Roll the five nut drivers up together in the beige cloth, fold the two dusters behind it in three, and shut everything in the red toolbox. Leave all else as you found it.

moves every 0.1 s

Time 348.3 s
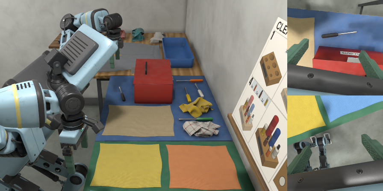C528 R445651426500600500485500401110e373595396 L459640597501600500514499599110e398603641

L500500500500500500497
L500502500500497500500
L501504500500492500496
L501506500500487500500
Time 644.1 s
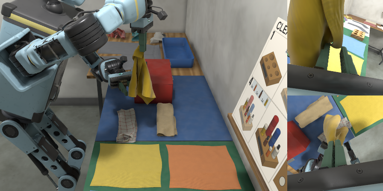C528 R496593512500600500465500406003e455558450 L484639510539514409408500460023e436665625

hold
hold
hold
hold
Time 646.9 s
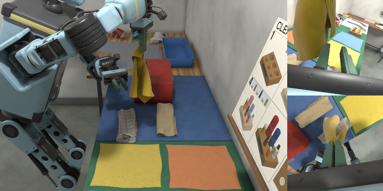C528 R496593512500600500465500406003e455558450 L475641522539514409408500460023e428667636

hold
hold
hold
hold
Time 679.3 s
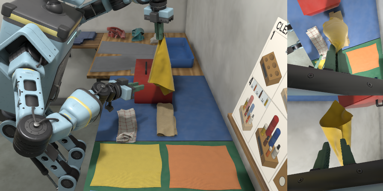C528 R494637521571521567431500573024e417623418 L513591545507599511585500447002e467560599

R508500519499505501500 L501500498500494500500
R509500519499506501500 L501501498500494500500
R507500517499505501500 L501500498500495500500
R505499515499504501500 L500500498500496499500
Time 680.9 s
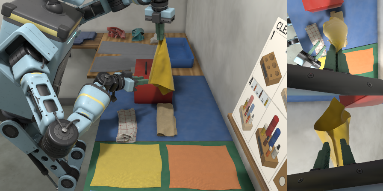C528 R499637534578524558440500580024e430636431 L514591544505599512590500457002e466561595

hold
hold
hold
hold
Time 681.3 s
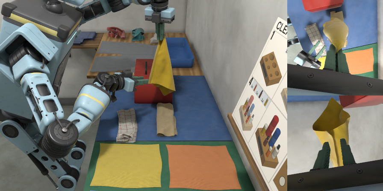C528 R499637534578524558440500580024e430636431 L514591544505599512590500457002e466561595

hold
hold
hold
hold
hold
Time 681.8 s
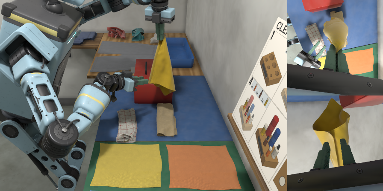C528 R499637534578524558440500580024e430636431 L514591544505599512590500457002e466561595

R502500501500502500500 L500500501500498500500
R504500501500504500500 L501500502500496500500
R505500502500506500500 L502500503500494500500e502505499
R506500502500507500500 L502500503500493500500
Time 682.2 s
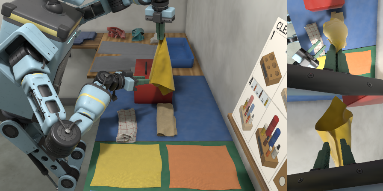C528 R500637535581524553446500584024e432638434 L514591545505599513593500463002e467561595

R507501503500507500500 L502500503500493500500
R507501503500507500497 L502499503500493499500
R506502503500508500500 L502500503500492499500
R506501502500508500500 L502500503500492500500e501505499
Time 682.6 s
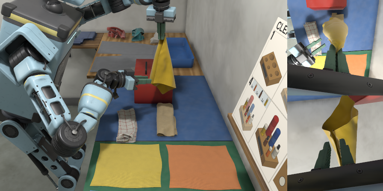C528 R503638536587524543455500589021e434643440 L515590546504599513596500474002e467562595

R506501502500507500500 L502500503500493501500
R505500502500506500500 L502500503501494500500
R504500502500505500500 L501500502501495500500
R504500501500505500500 L500500502500496500500
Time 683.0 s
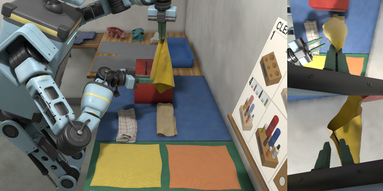C528 R505638536590524536463500593021e437647446 L516591547502599514598500482002e467563594

R503501501500504500500 L501500501500497500500
R502501501500503500500 L501500501
hold
hold
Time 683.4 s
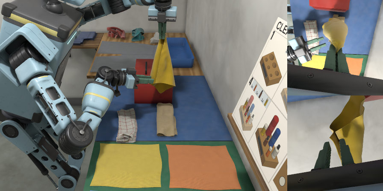C528 R506639537591524532467500594021e437648448 L516591548502599514599500484002e467563594

hold
hold
hold
hold
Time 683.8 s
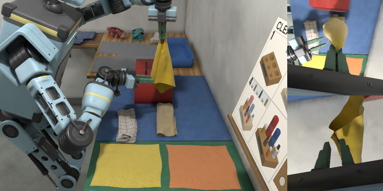C528 R506638537591524533466500594021e437648448 L516591548502599514599500484002e467563594

hold
hold
hold
R505501500
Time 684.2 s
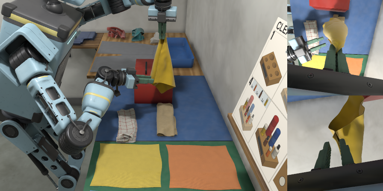C528 R506638537591524533466500594021e437648448 L516591548502599514599500484002e467563594

R509502500
R510503501
R509503503
R509503503
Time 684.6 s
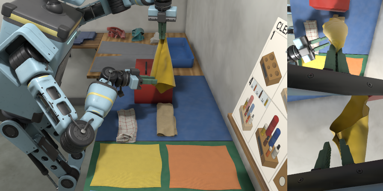C528 R510640537591524533466500594021e439648449 L516591548502599514599500484002e467563594

R510503502
R509502501
R508502501
R505501501
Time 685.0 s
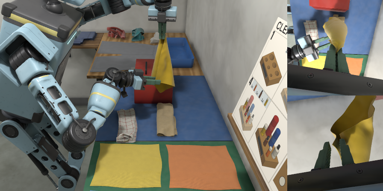C528 R514641538591524532467500594021e440648450 L516591548502599514599500484002e467563594

hold
hold
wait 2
R501500501500500500495
R502501502500500500487
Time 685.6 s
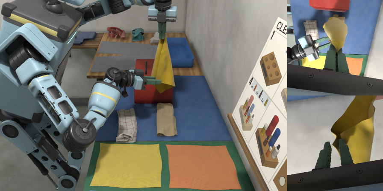C528 R515641538591524532467500594011e440648451 L516591548502599514599500484002e467563594

hold
R500500501
R500500501500500500495
hold
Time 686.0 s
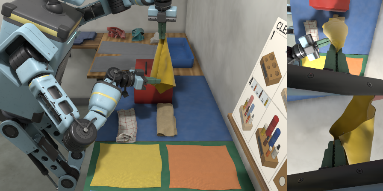C528 R515641539591524533467500594002e441648451 L516591548502599514599500484002e467563594

R500500500
hold
hold
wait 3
R499499499500496499500 L500501500500505500500
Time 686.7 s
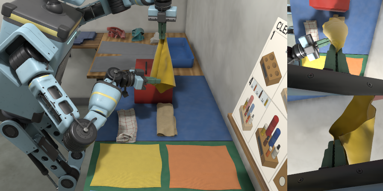C528 R515641539591524532467500594002e441648451 L516591548502599514599500484002e467563594

R499499497501492499500 L499501501500510500500
R499498496502489498500 L499502501500513500500e500494510
R499498496502487498500 L499503501500515500500
R498498495501485498500 L499503502500516500500e499492512
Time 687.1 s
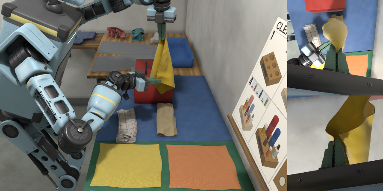C528 R514640537586521546453499588002e438643443 L516591548505599514594500466002e468562598

R498498495501485498500 L499503502499517500500
R498498494502485498500 L499502502499517500500e501494511
R498498494502485498500 L499503501500518501500
R497498494502485498500 L499503501500518500500
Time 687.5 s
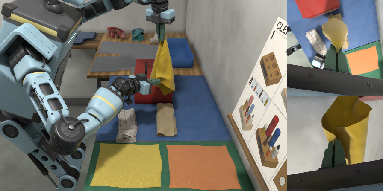C528 R514639535575517564435498576002e435634433 L515593549508599511582500443002e468559602

R497498495501485498500 L499503501500517500500
R497498495501485498500 L499503502500517500500
R497498494502485498500 L499503502500517500500
R497498493501485499500 L499503501500517500500
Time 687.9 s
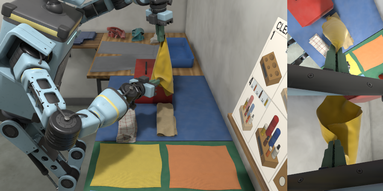C528 R513638532560513579420499560002e435623427 L515594549511599509565500424002e469560607

R497497493500486499500 L499503502500517500500
R498497493499487499500 L499504502499518500500
R497498493498488500500 L499504503499518500500
R498497493497489500500 L499503503500517500500
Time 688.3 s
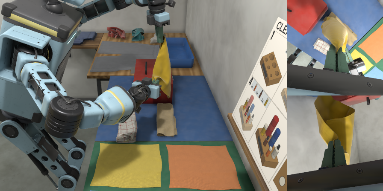C528 R512636529544513589410500544002e439610425 L515596550513599506543500410002e470561611

R498497492497489500500 L498503502500517500500
R498497492495490501500e508472502 L498504502500517500500
R498496492494491501500e507471502 L499504503500517500500
R499496493493492501500 L499504504500517500500
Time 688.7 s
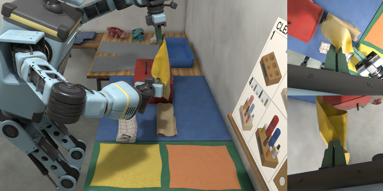C528 R511634526530518593405502531002e442598425 L514597551514599503519500402002e471563615

R499497492493493502500 L499504504500517500500
R499495492492494502500 L498504503500517500500
R499495491492494501500 L498504503500518500500
R499495491492493501500 L499504504500518500500
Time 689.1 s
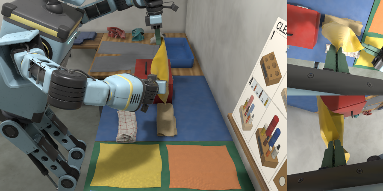C528 R510632522521529593402502521002e443588426 L513599553514599499493500400002e472565619

R500496491491494502500 L499505504500517500500
R500495492491494502500 L499505504500517501500
R499495492491495501500 L498504504500517501500
R499495492491495501500 L498504504499517500500
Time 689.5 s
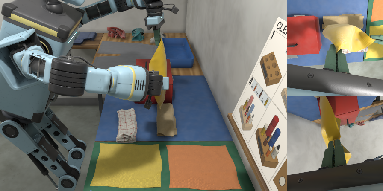C528 R510630519512541591401502512002e444580428 L513601554513599496468500405002e472567623

R500494493490495501500e501486504 L498504503499517500500
R500494493490496501500e501489504 L499504503500517500500
R500494493490497501500e501489504 L499505503500517500500
R500494493489497501500e501490504 L499505503500517500500
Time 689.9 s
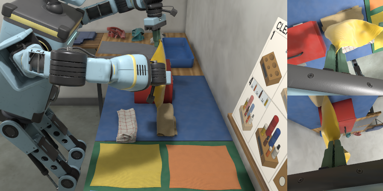C528 R510628516506552585400501507002e445575430 L512603556512599493448500415002e473570626

R500493494488497501500e502490505 L499504503500517500500
R500494493488498501500e502488506 L499504503501518500500
R500492493488498500500e501486506 L499504502501517500500
R500492494488498500500e502487507 L499504502500517501500
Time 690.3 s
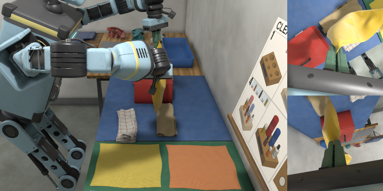C528 R509624513502567574400501502002e445570432 L512605557509599491425501433002e473572628

R500492494487499500500e502488507 L499505502500517501500
R500493494486500500500e502489507 L500505503500517500500
R500491495487500500500e503491507 L499504502500517500500
R500492494487500500500e504491508 L499504502500517500500
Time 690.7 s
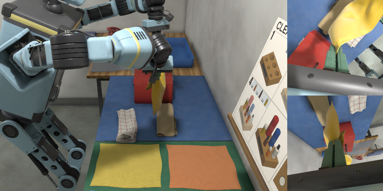C528 R509621511501580560400500501002e446565435 L511607558506599489411500455002e474574629

R501491494486500500500e503487510 L500504502501517500500
R501491495486500500500e504488511 L500505502501517500500
R500492495487500500500e504491510 L499505502500517500500
R500491495488500500500e504491510 L499503502500516500500
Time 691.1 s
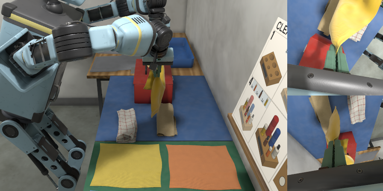C528 R509617509501591542400500501002e448560439 L511609559503599489402500479002e474576630

R500493495489500500500e504493509 L499503502501514501500
R500493496490500500500e504495508 L500502501501511500500
R500495496492500500500 L500504501500510500500
R500495497494500500500 L500502501500508500500
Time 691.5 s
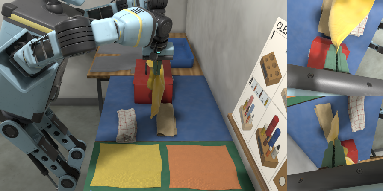C528 R509614507500596529400500501002e449558443 L511610559501599489400500497002e474577629

R500496498495500500500 L500501501500506500500
hold
R500500499499499500500 L500501501500501500500
hold
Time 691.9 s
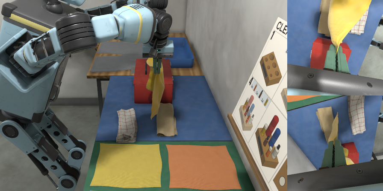C528 R509613506500597524400500501002e450556444 L511610560500599489400500502002e474577630

L500500500
hold
hold
hold
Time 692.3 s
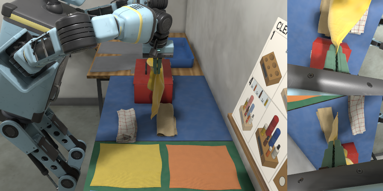C528 R509613506500597524400500500002e450556444 L511610560500599490400500502002e474577630

hold
hold
hold
hold
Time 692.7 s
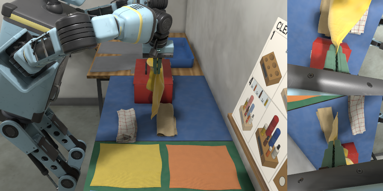C528 R509613506500597524400500501002e450556444 L511610560500599490400500502002e474577630

R500501498498500500500 L500501501501500500500
R500502496496500500500 L500502501
R500503494495500500500 L500503502502501500500
R500503493494500500500 L500504502502501500500
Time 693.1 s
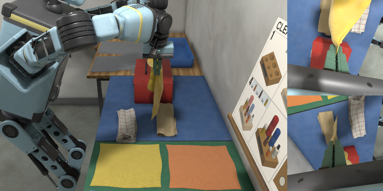C528 R509614504500598519400500501002e450556445 L511611560500600492400500503002e475577629

R500503493494500500500 L500504502502500500500
R500502494495500500500e502502501 L500503502502500500500
R501502496496500500500e503505500 L500502502502500500500
R501502496496500500500e503506499 L500502501
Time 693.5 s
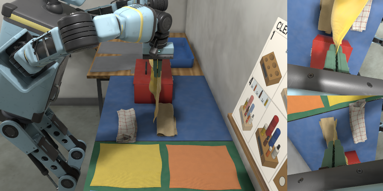C528 R509615502500599512400500501002e451556446 L511612561500600494400500503002e475578629

Re502503500
hold
hold
hold
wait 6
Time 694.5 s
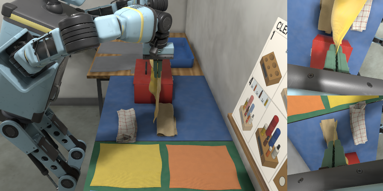C528 R509616501500599510400500501002e451557446 L511613561500600494400500503002e475578629

R504501500 L504502500
R509503500 L509505500
R513504500 L514507500
R516505499 L516508500
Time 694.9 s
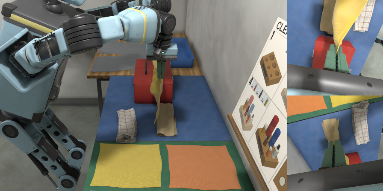C528 R513617501500599510400500501002e453558447 L515615561499600494400500503002e475579627

R517505499 L517508500
R517505499 L518509500
R518504499 L518509500
R518505499 L518509500
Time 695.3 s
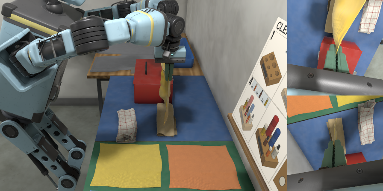C528 R521619501500599510400500501002e457560451 L523619561499600494400500503002e476580623

R517505500 L517508500
R516504499 L516507500
R514503499 L513506500
R512503499 L512506500
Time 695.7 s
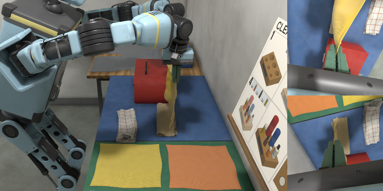C528 R527621500500599510400500501002e461563456 L529621561499600494400499503002e476582618

R510503500 L510505500
R508502500 L509504500
R505501500 L505502500
hold
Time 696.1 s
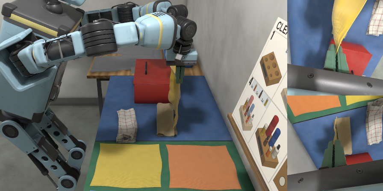C528 R531622500500599510400500501002e463564458 L532623561500600494400500503002e476582615

L500500500
hold
hold
hold
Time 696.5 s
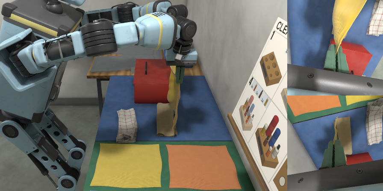C528 R531622500500599510400500501002e463564458 L532623561500600494400500503002e476582615

hold
hold
hold
hold
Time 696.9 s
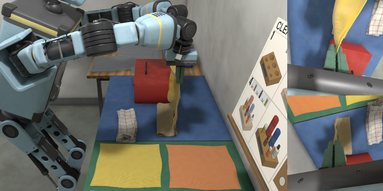C528 R531622500500599510400500501002e463564458 L532623561500600494400500503002e476582615

hold
hold
hold
R499505500 L499505500
R498511500e499499499 L498510500
